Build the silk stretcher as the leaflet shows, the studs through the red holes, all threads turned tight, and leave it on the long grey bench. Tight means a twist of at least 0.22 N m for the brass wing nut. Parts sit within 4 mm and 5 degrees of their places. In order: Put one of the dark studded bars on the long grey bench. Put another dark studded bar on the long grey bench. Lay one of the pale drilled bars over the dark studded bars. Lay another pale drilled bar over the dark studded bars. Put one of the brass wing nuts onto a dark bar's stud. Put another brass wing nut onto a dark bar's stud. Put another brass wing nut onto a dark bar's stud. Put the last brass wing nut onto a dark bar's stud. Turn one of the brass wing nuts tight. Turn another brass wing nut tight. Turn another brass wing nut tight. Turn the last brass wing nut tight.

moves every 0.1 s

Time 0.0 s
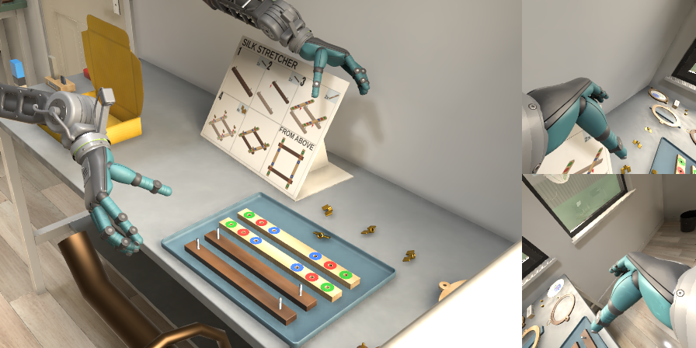C531 R455640457582555485471518406096t515488623i521606624m504606625r487607622e347613538 L544636576518569430402505480096t515512623i521394624m504394625r487393622e456596677

hold
R500497500 L500497500
R500490500e500491500 L500490500e500491500
R500482500e500482500 L500482500e500482500
R500476500e500477500 L500477500e500477500
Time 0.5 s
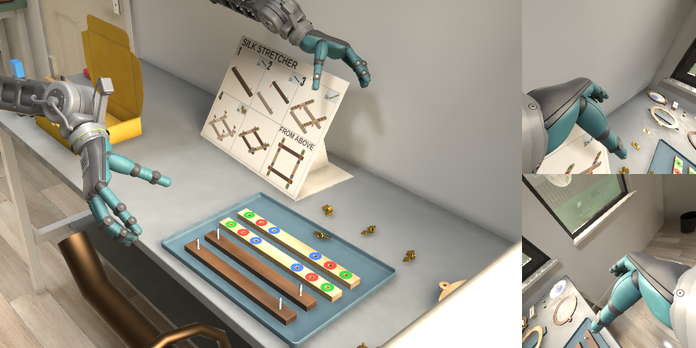C531 R455635457582555485471518406096t515488623i521606624m504606625r487607622e347609537 L544630576518569430402505480096t515512623i521394624m504394625r487393622e456592677

R500477500e500478500 L500478500e500478500
R500481500e500479500 L500481500e500479499
R500489500e501485501 L500489500e499486499
R500497500
hold
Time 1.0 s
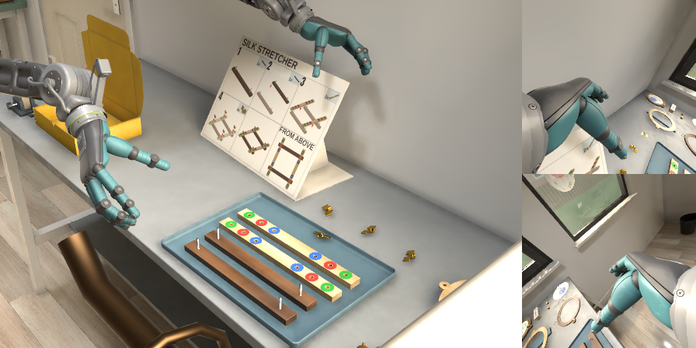C531 R455628457582555485471518406096t515488623i521606624m504606625r487607622e347601538 L544624576518569430402505480096t515512623i521394624m504394625r487393622e456583677

hold
hold
hold
B505500500
B518500500
B534500500
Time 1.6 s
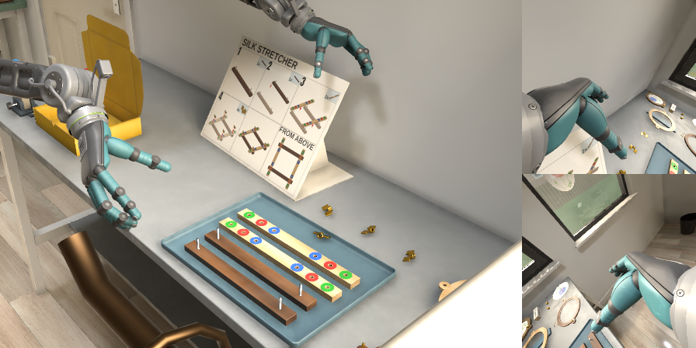C531 R456628456582555485471518406096t515488623i521606624m504606625r487607622e349601536 L544624575518569430402505480096t515512623i521394624m504394625r487393622e457583674

B546500500
B549500500
B543500500
B530500500
B513500500
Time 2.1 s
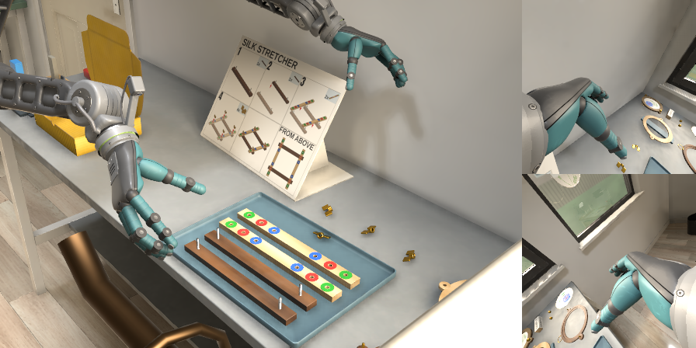C531 R472628438583554485471518406096t515488623i521606624m504606625r487607622e363601519 L561624556518569430402505480096t515512623i521394624m504394625r487393622e472584658

hold
hold
hold
hold
hold
